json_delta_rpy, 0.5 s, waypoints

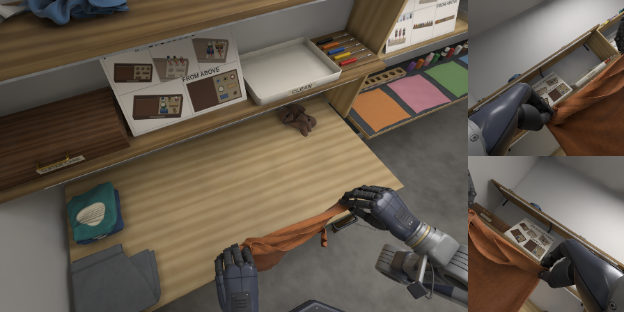R 445 -9 491, 72 25 -65, 61 21 76, 0, tips 16 37 125, 22 51 126, 8 51 127, -12 47 122, -28 48 109. L 448 271 492, 72 -27 -64, -60 23 -77, 0, tips 12 -43 123, 22 -48 125, 1 -50 127, -13 -47 121, -28 -49 109. Base. Camera 341 333 1063, 50 -22 -84, -42 -91 -1

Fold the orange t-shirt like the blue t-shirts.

{"right": {"position": {"x": -6.8, "y": 0.7, "z": -43.9}, "rotation": {"roll": -0.7, "pitch": 2.0, "yaw": -0.6}, "thumb": {"thumb_x": 4.7, "thumb_y": 40.8, "thumb_z": -21.7}, "index": {"index_x": -3.7, "index_y": -23.8, "index_z": -12.0}, "middle": {"middle_x": -3.5, "middle_y": -13.3, "middle_z": -7.5}, "ring": {"ring_x": 0.0, "ring_y": -0.1, "ring_z": 0.0}, "little": {"little_x": 0.1, "little_y": 0.0, "little_z": 0.0}}, "left": {"position": {"x": -9.6, "y": -0.7, "z": -44.1}, "rotation": {"roll": 0.7, "pitch": 1.9, "yaw": 1.3}, "thumb": {"thumb_x": 8.0, "thumb_y": -34.3, "thumb_z": -19.9}, "index": {"index_x": -3.7, "index_y": 20.9, "index_z": -11.0}, "middle": {"middle_x": 4.2, "middle_y": 13.2, "middle_z": -7.9}, "ring": {"ring_x": 0.0, "ring_y": 0.2, "ring_z": -0.1}}, "base": {"forward": 0.1, "left": -0.1, "turn_left": 0.0}}
